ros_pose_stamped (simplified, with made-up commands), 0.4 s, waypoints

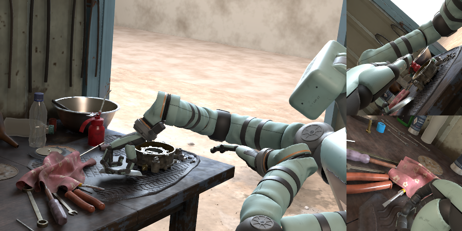R 685 -235 45, 9 29 -95, 96 -29 0, 0, tips 14 33 90, 15 50 91, 5 36 57. L 427 -152 88, 32 -50 -81, -43 69 -59, 19, tips 58 -74 73, 26 -102 96, 4 -110 101. Camera 803 1079 545, -18 -95 -25, -98 16 9
right_pose: {position: {x: 0.6850, y: -0.2352, z: 0.0451}, orientation: {x: -0.794, y: -0.587, z: -0.123, w: 0.094}}
right_gripper: {position: 0.0000}
right_thumb: {thumb_x: 0.0143, thumb_y: 0.0325, thumb_z: 0.0901}
right_index: {index_x: 0.0151, index_y: 0.0502, index_z: 0.0912}
right_middle: {middle_x: 0.0051, middle_y: 0.0364, middle_z: 0.0565}
left_pose: {position: {x: 0.4267, y: -0.1517, z: 0.0884}, orientation: {x: -0.261, y: 0.915, z: -0.296, w: 0.088}}
left_gripper: {position: 0.0195}
left_thumb: {thumb_x: 0.0578, thumb_y: -0.0739, thumb_z: 0.0728}
left_index: {index_x: 0.0260, index_y: -0.1022, index_z: 0.0961}
left_middle: {middle_x: 0.0044, middle_y: -0.1098, middle_z: 0.1014}

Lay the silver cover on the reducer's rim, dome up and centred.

right_pose: {position: {x: 0.6826, y: -0.2500, z: 0.0751}, orientation: {x: -0.774, y: -0.572, z: -0.217, w: 0.164}}
right_thumb: {thumb_x: 0.0143, thumb_y: 0.0355, thumb_z: 0.0891}
right_index: {index_x: 0.0161, index_y: 0.0462, index_z: 0.0895}
right_middle: {middle_x: 0.0051, middle_y: 0.0375, middle_z: 0.0545}
left_pose: {position: {x: 0.4260, y: -0.1513, z: 0.0885}, orientation: {x: -0.261, y: 0.914, z: -0.297, w: 0.087}}
left_gripper: {position: 0.0192}
left_thumb: {thumb_x: 0.0579, thumb_y: -0.0740, thumb_z: 0.0728}
left_index: {index_x: 0.0259, index_y: -0.1019, index_z: 0.0967}
left_middle: {middle_x: 0.0043, middle_y: -0.1089, middle_z: 0.1019}
